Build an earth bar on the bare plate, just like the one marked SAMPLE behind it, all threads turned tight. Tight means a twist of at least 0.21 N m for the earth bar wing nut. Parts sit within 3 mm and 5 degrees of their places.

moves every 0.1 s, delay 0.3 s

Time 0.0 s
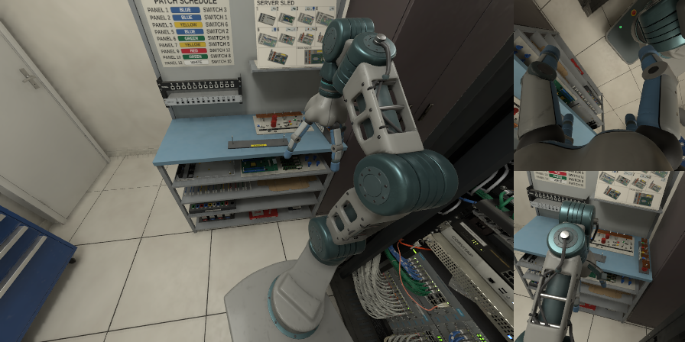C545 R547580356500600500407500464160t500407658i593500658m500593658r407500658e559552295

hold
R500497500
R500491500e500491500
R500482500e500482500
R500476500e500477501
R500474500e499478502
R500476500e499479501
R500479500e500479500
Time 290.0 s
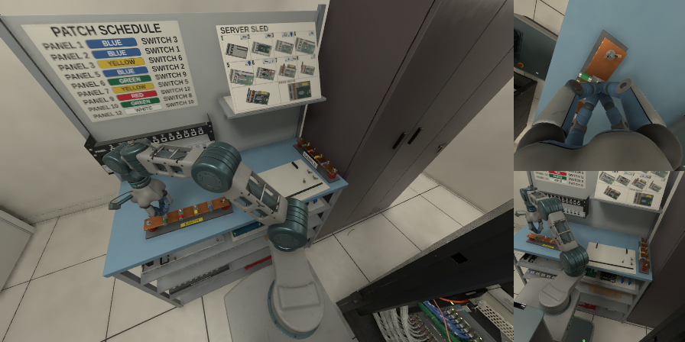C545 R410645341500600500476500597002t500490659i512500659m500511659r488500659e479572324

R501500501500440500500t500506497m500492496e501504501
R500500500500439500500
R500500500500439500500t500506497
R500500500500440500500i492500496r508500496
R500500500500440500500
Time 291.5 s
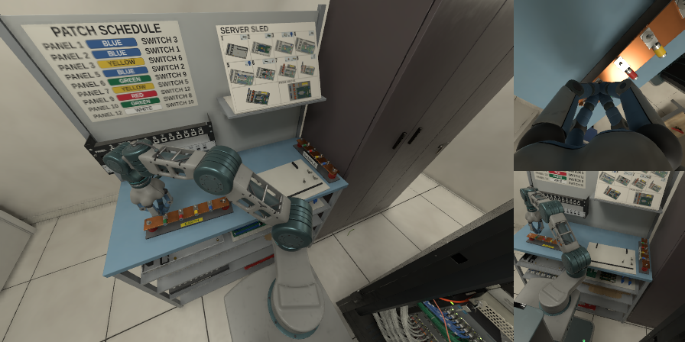C545 R410645342500600500540500408001t500490658i512500659m500510659r488500659e480575325

R500507500500524500500t500504498i494500497r506500497
R500506501500545500500t500509495i486500493m500487493r513500493
R500506501500556500500t500514492i479500487m500479487r521500487e501502500
R500505501500558499500t500515491i476500486m500477486r523500486e500504500
R501505501500559499500
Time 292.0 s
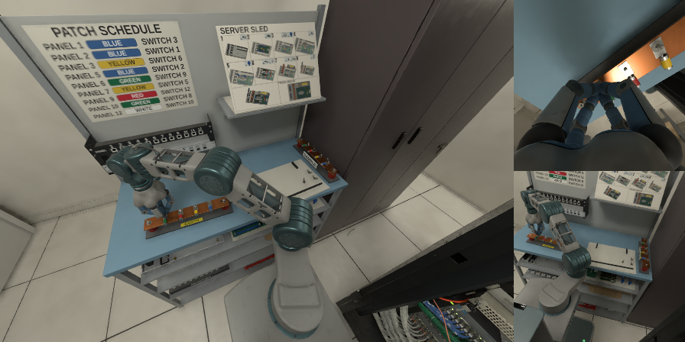C545 R409648342500600500539500408000t500491658i511500658m500509658r489500658e479576325

R501505501500559499500i477500486
R501505502500559500500t500515492
R501505502500558500500i476500486r523500486
R501505502499558499500
R501505502499559499500m500477486e499502502
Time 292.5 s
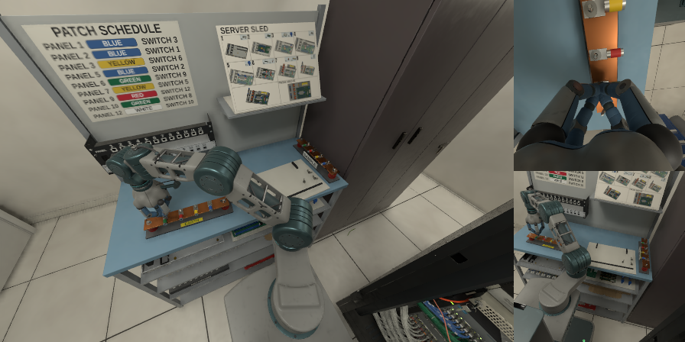C545 R409648341500600500433500426000t500492657i510500658m500508657r490500657e479575325

R501505501500559499500e499503500
R501505501500559500500e501502500
R501505501500559500500
R501505502499559499500
R501506501499559499500
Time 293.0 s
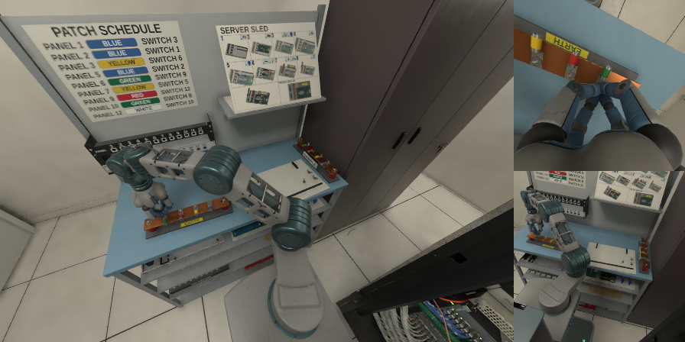C545 R409648341500600500402500521000t500493657i511500658m500508658r490500658e479575325

R501506501500555499500
R501506501500536499500
hold
hold
hold
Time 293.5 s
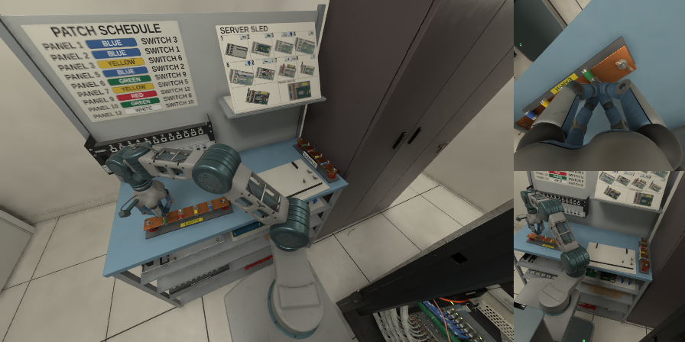C545 R409648342500600500463500593000t500493657i511500658m500508658r490500658e479573325

R501500501500500500500t500512493i479500487m500481488r521500488
R501495501500498500500t500502496i492500493m500494494r508500494
R501487501t500489500i506500498m500509499r494500499
R503480502t500487500i511500499m500514499r489500499
R517483506t500488501m500512500r490500500e515494502
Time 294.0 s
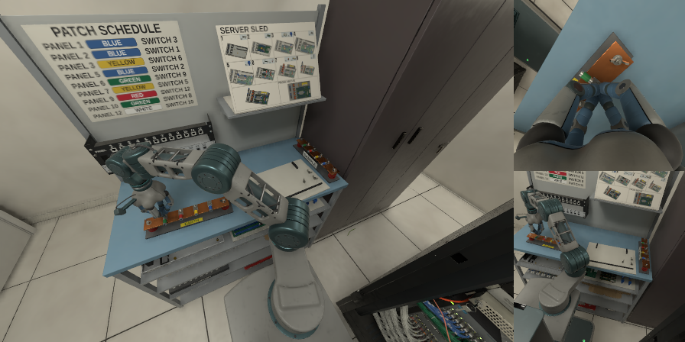C545 R409647341500600500466500594000t500492658i511500658m500508658r490500658e479573325

R534490512m500508501
R551495518500500500500
R561498522500498500500
R566500524499497499500
R567500524499496499500
